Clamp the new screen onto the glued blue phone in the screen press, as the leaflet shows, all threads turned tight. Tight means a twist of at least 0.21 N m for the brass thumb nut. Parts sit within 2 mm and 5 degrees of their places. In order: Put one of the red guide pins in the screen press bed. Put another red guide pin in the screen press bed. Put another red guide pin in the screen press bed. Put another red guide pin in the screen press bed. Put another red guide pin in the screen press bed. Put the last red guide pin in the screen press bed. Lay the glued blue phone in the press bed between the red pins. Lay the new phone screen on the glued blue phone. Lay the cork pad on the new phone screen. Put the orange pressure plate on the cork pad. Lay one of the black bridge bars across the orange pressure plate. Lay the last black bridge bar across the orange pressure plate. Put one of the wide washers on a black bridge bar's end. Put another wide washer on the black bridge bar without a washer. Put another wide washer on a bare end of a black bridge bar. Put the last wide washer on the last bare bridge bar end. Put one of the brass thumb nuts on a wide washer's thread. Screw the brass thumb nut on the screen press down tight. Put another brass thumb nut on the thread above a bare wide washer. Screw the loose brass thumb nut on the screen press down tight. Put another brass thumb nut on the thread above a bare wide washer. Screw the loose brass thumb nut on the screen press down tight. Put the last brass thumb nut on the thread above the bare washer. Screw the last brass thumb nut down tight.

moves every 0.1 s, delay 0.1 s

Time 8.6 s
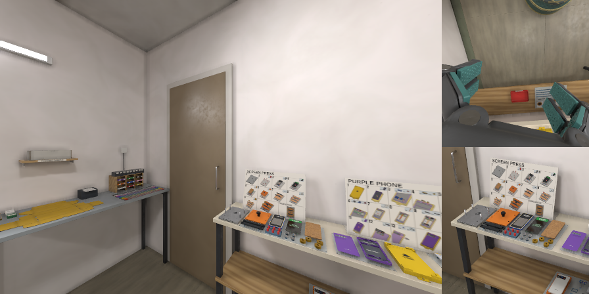C501 R659584302500600500440500580112e609490198 E554500

hold
B500500503
B500500510
B500500520
R499500502 B500500531
B500500540
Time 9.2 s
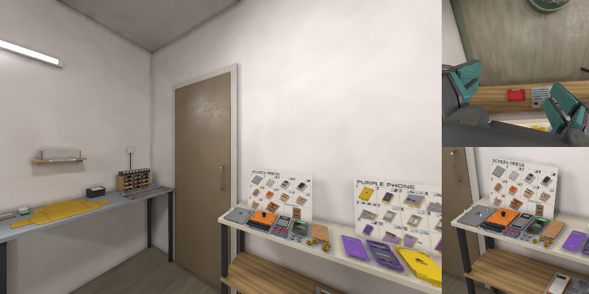C501 R659584302500600501440499580112e609490197 E554500

B500500548
R499500501 B500500556
B500500564
B500500570
R499499501 B500500575
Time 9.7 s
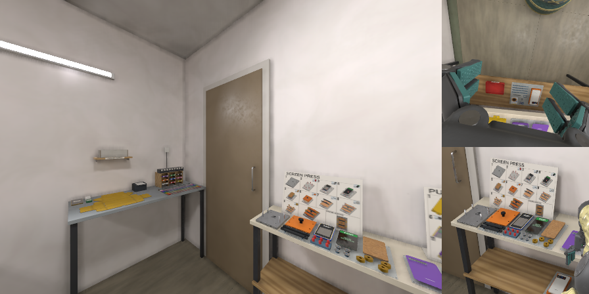C501 R658584303500600501440499580112e609490195 E554500

B500500577
B500500579
B500500581
R500500501 B500500580
B500500577
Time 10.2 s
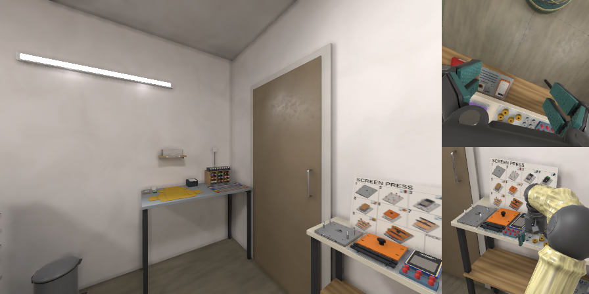C501 R658584303500600500440500580112e608490195 E554500

B500500575
B500500570
B500500564
B500500558
R500500499 B500500550
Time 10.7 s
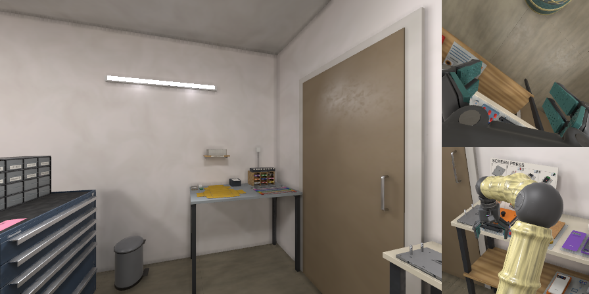C501 R658583303500600500440500580112e609490196 E554500

B500500541
R500499498 B500500531
B500500522
B500500512
R501500498 B503500504
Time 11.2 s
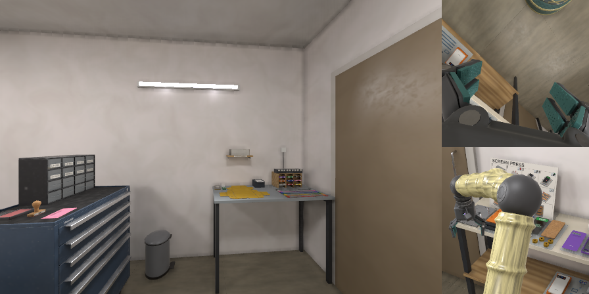C501 R658583303500600500440500580112e609490198 E554500

B510500499
B521500499
B533500499
B542500499
R500500501 B551500499
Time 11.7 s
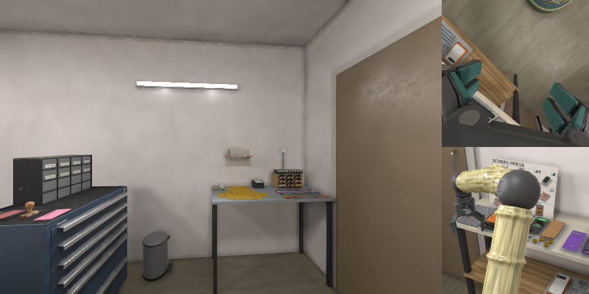C501 R659583302500600501440500580112e608490197 E554500

B557500499
B562500499
B566500500
B567500500
B565500499
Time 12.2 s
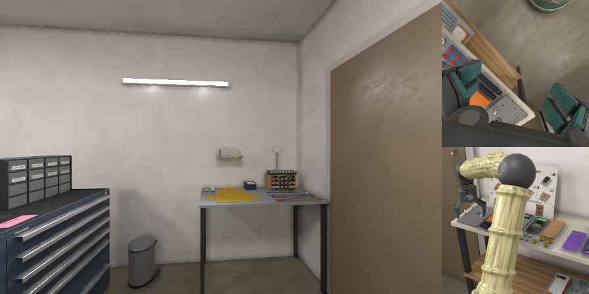C501 R658583302500600501440499580112e606490196 E554500

B562500499
B556500500
B548500500
B540500500
B530500500
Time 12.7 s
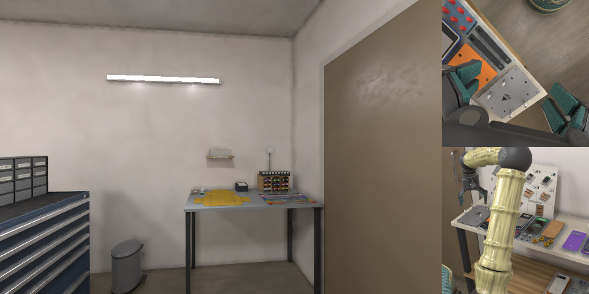C501 R658584302500600500440499580112e607490197 E554500

B518500500
hold
hold
hold
hold
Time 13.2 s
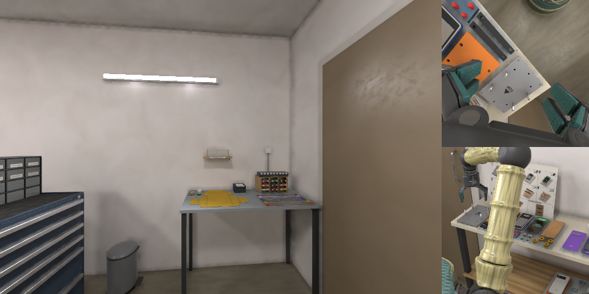C501 R659583302500600501440499580112e610490198 E554500

hold
hold
hold
hold
E498501
E484505
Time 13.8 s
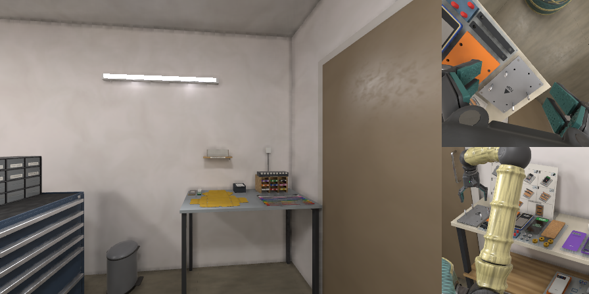C501 R658583302500600501440499580112e609490198 E554500

E460513
E429523
E399532
E373541
E353547
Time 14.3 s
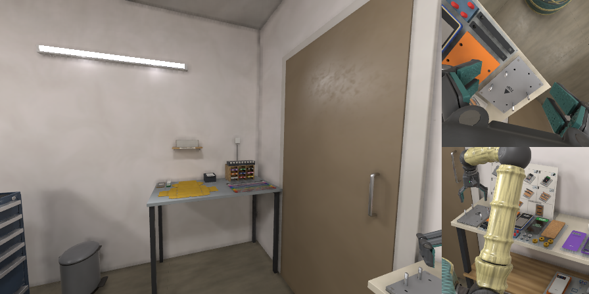C506 R635582339500600500422499563112e613488225 E540505

E342551
E339551
E346550
E361545
E384538
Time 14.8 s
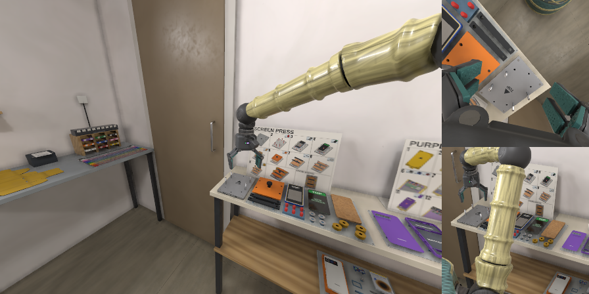C521 R510576401499600500401499486112e579482308 E492520

E412528
E445517
hold
hold
hold
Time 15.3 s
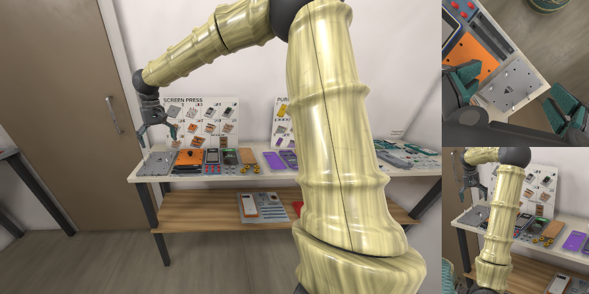C529 R432572388499600500417499444112e534479335 E466528

hold
hold
hold
R506500499500502500460
R513501498500504500460
R527507496500508500460
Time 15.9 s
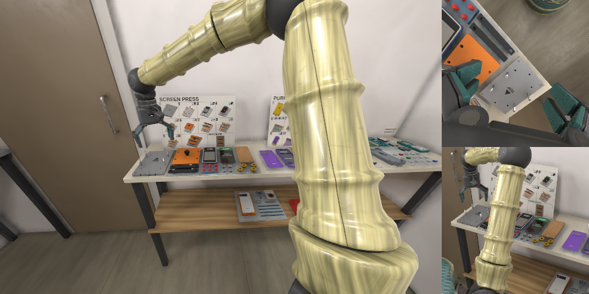C530 R432572387500600500417500444112e534479335 E465528

R539514495500513500500
R547519494500515500500
R550522493500516499460e531493488
R551524493500516499460
R551524494500516499460
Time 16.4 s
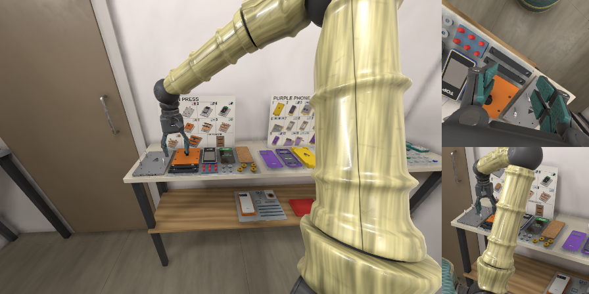C530 R455582384499600500406499467064e548475329 E465528

R549522494500516499462
R545520494500515499500
R534516495500511499500
R522510497500507499500e511499495
R510504499e506501499
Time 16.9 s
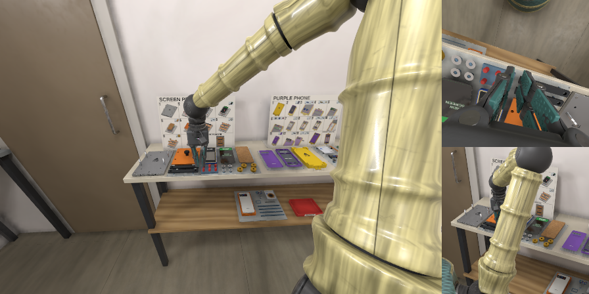C530 R478593382500600500400500492016e560472321 E465528

hold
R499500500500500500500
hold
R499501499
R499506499
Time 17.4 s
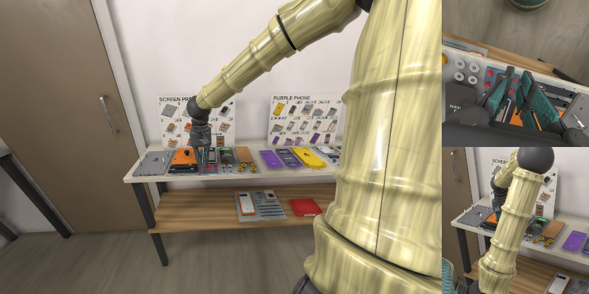C530 R479593382500600500400500494016e562472321 E465528

R498512499499501501500
R499516500
R500517500
R500514499
R499512499
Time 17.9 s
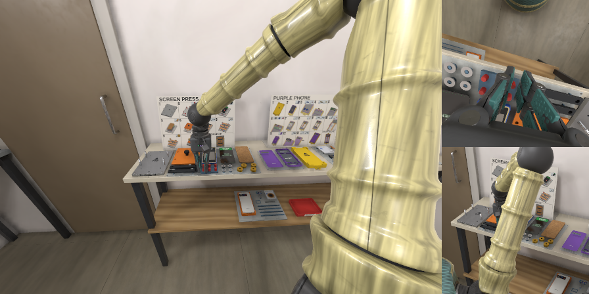C530 R479601381499600499400499495016e559473324 E465528

R500508500
R500504500
R500501500
hold
R500500500500500500492
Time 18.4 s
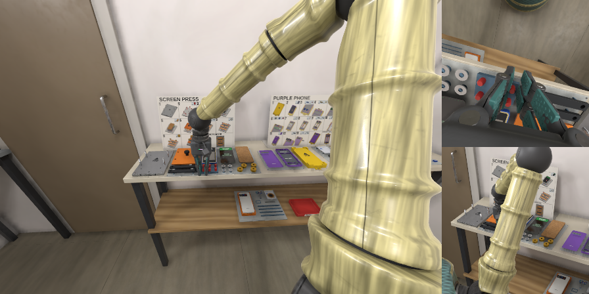C530 R479604381499600499400499495016e558474326 E465528

hold
hold
hold
hold
R499500500500500500496
R499500500500500500504
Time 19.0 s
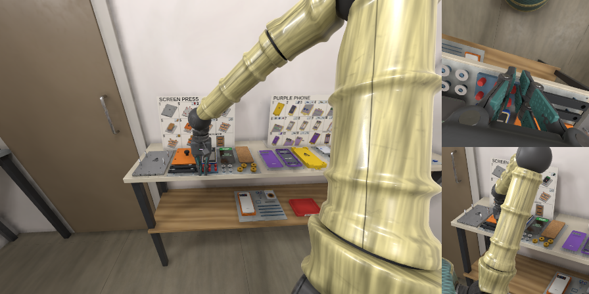C530 R479604381499600499400499495011e558474326 E465528

hold
hold
hold
hold
hold
hold
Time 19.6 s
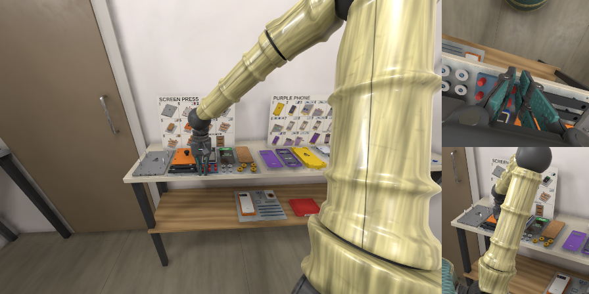C530 R479604381499600499400499495011e557474326 E465528

hold
R499493500
R498486500e507498495
R493477500e506497493
R486473500e500496493
R472479501e485497499
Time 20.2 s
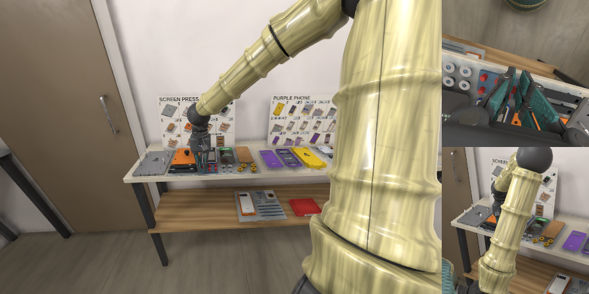C530 R478598382499600499400499495011e559473324 E465528

R459488502e470499506
R450498503e460502510
R447502503e457505512
R446504503e456508512
R446505503e456509511
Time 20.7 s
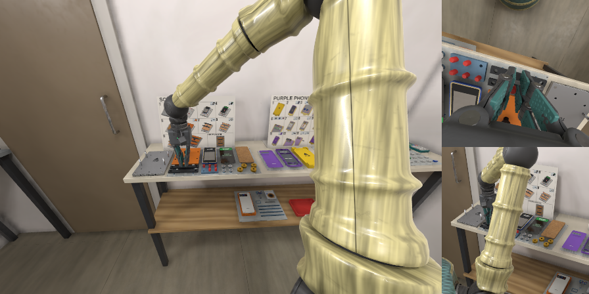C530 R456593383500600499400500495011e542473327 E465528

R445506503501499501500e455511510
R445506503e455512510
R445506503e456514509
R446507503e456516509
R449509503e458517508
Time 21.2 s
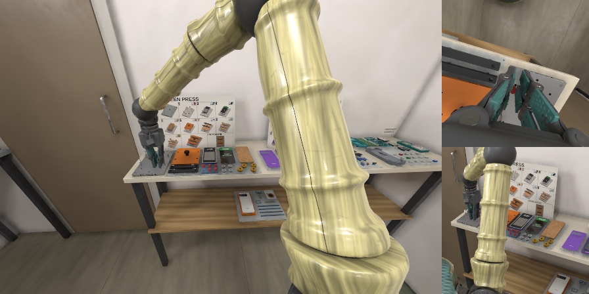C530 R427596384500600499400499494011e518479332 E465528

R453509503e462517506
R466507502e472514504
R479505501e483509503
R491502500
hold
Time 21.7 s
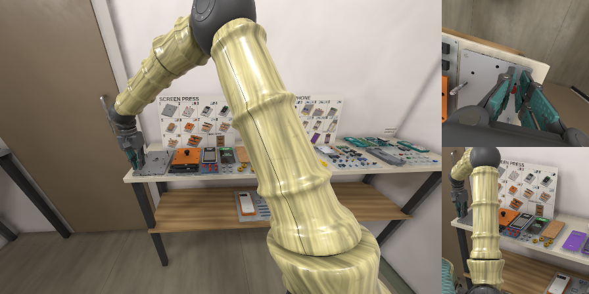C530 R406600385499600499400499494011e500487335 E465528

hold
hold
hold
R501502500
R501504499
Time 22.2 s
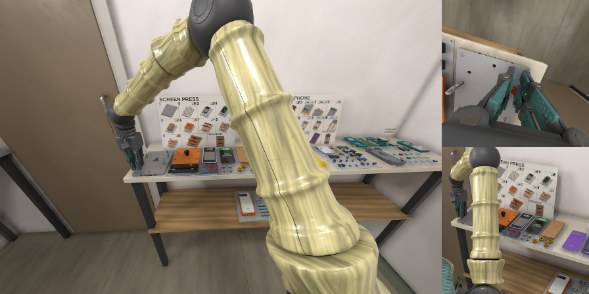C530 R405600385499600500400499494011e500487335 E465528

R500504499
R500503500
R500502500
hold
R500501500
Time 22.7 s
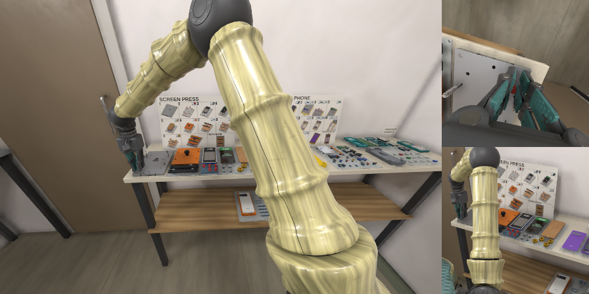C530 R405602385499600500400499494011e500487335 E465528

R500502500
R500504500
R500505500
R500505499
hold
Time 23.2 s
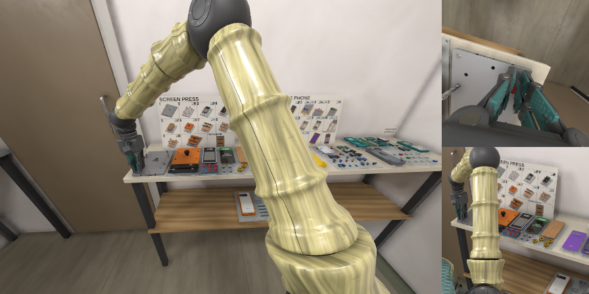C530 R405603385499600500400499494011e499488336 E465528

hold
R500500500499500499510
R500500500499500499505
R500500500500500500500
R500500499
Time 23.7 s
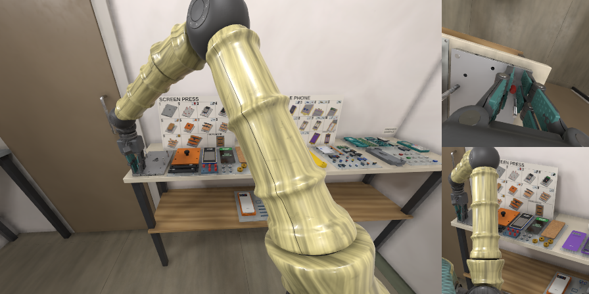C530 R405604385500600499400499494016e499488336 E465528

R500498499
R500494500
R501487500
R505478499
R512473499
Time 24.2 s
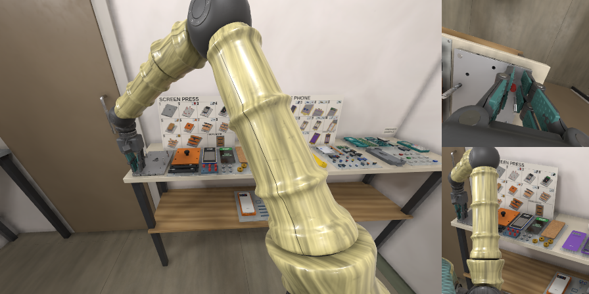C530 R406601385499600499400499494016e499487335 E465528

R525479499e527487496
R537489498
R547498498
R550501498
R551503497
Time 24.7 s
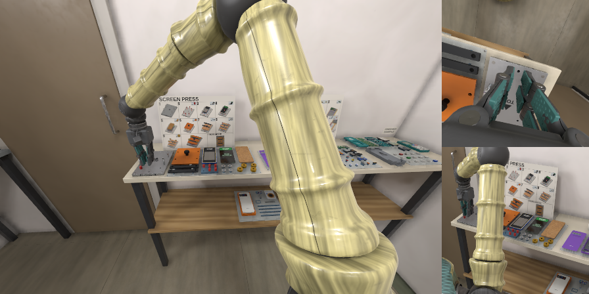C530 R421593385499600500400499494016e514480332 E465528

R552504497e541491497
R552504497
R552504498
R551504498
R551504497e540495493
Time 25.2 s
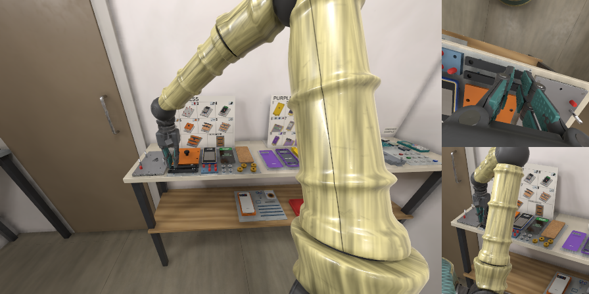C530 R449595383499600500400499494016e536475329 E465528

R551504497e541497492
R551504498e539498491
R548505498e536499490
R543505498e531499491
R531505499e522500494
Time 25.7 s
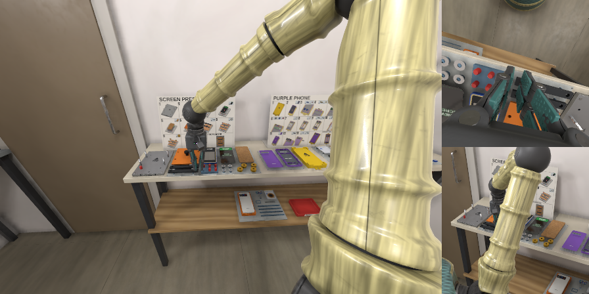C530 R477598382498600500400498494016e559473324 E465528

R518504499e512500496
R507502500e503500498
Re500499499
hold
hold
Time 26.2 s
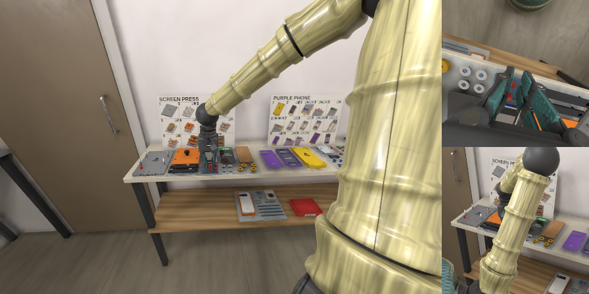C530 R486600382499600500400499494016e566473323 E465528

hold
hold
R500502499
R500504499
R500507500
R500509500
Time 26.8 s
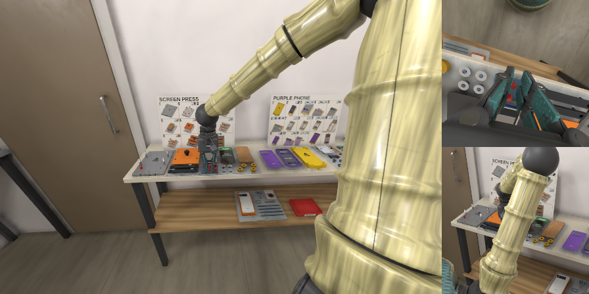C530 R486600382499600500400499494016e565473323 E465528

R500508500
R499505500
hold
hold
R500499500500500500492
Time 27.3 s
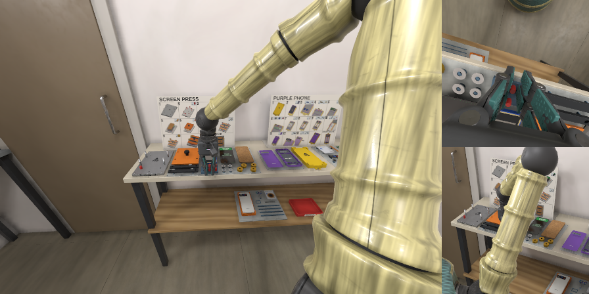C530 R486604382499600500400499494016e563474324 E465528

hold
hold
R500500499
hold
R500500500500500500496
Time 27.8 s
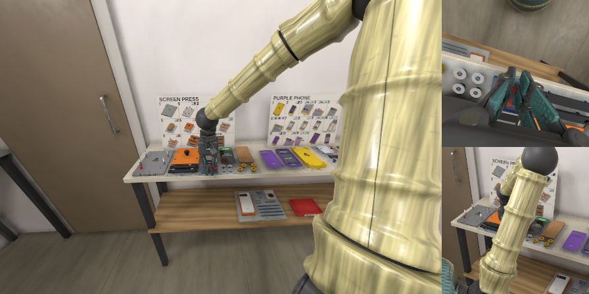C530 R486604382499600499400499494011e563474324 E465528

R500500500500500500504
hold
hold
hold
hold
R499494500
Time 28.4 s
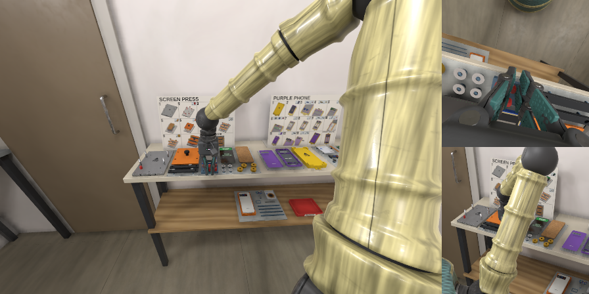C530 R486604382499600500400499494011e563474324 E465528

R498487500
R495478499e505496492
R488474499e502496492
R476479499e488496497
R463486499e475497503
